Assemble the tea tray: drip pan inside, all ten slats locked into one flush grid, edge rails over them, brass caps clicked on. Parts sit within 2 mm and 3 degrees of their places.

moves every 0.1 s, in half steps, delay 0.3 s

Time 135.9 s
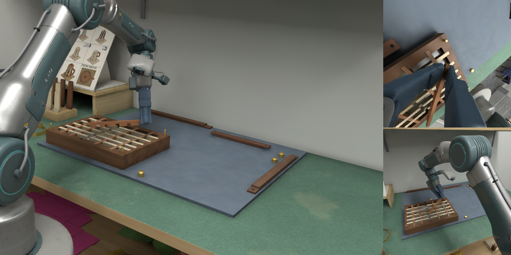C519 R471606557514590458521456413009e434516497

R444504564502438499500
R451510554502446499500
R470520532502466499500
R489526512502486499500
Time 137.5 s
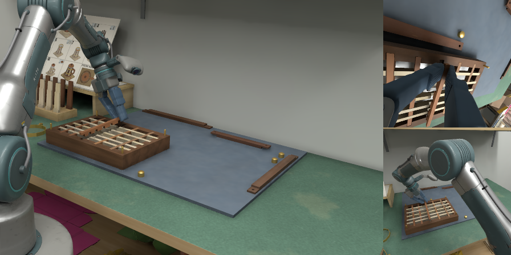C519 R453611578539589479573456448009e417518503

hold
R501498498501498502500
R501500498504498505500
R501500498504500507500
R501502498
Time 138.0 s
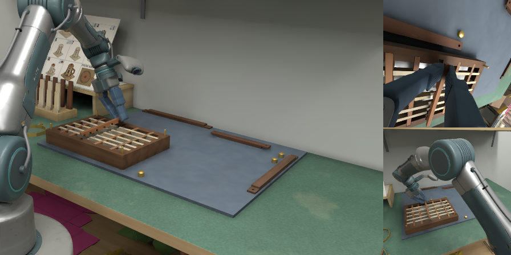C519 R453611577539589479573456448009e417518503

R501502498
R501504496
R501504496
R499506498
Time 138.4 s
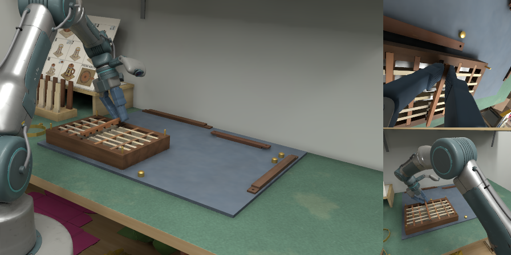C519 R453612578536591481575459447009e418517502

R499506498
R499506498
R501504496502498499500
R498504494
